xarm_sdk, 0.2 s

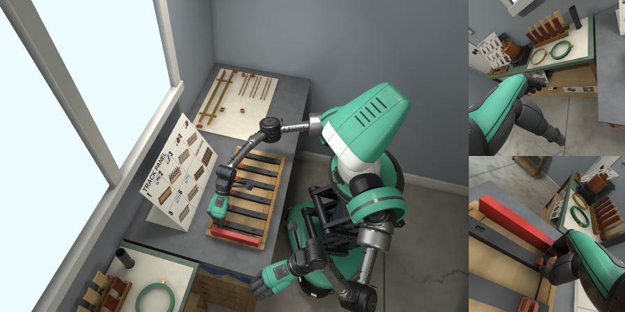R 635 78 850, 1 5 -100, 43 90 5, 3, tips 15 34 124, 16 59 125, 7 45 63, -10 43 56, -22 41 51. L 513 386 1027, 1 -1 -100, -99 -17 -1, 96, tips 15 12 123, 21 -106 124, 4 -106 125, -13 -107 122, -28 -104 102. Base. Camera 662 646 2046, -8 -60 -80, -99 14 0
right.set_servo_cartesian([635.5, 78.3, 850.1, 177.2, -0.6, 154.8])
right.set_gripper_position(22)
right.move_thumb(15.1, 34.5, 123.7)
right.move_index(15.8, 58.7, 124.6)
right.move_middle(6.8, 45.3, 63.3)
right.move_ring(-9.8, 43.2, 56.5)
right.move_little(-22.1, 41.4, 51.2)
left.set_servo_cartesian([513.2, 385.9, 1027.0, -179.4, -0.5, -80.2])
left.set_gripper_position(850)
left.move_thumb(15.1, 12.0, 123.1)
left.move_index(21.1, -105.7, 124.2)
left.move_middle(4.0, -106.2, 125.3)
left.move_ring(-12.5, -106.9, 121.5)
left.move_little(-28.1, -104.4, 102.2)
base.move(0.0, 0.0, 0.0)

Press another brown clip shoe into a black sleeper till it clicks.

right.set_servo_cartesian([636.1, 77.3, 844.7, 177.7, -0.7, 154.7])
right.set_gripper_position(0)
right.move_thumb(15.6, 36.5, 123.1)
right.move_index(16.3, 56.2, 124.1)
right.move_middle(6.7, 45.2, 63.7)
right.move_ring(-9.9, 43.0, 56.6)
right.move_little(-21.8, 41.4, 51.2)
left.set_servo_cartesian([514.9, 386.0, 1026.2, -179.5, -0.5, -80.2])
base.move(0.1, 0.1, 0.0)
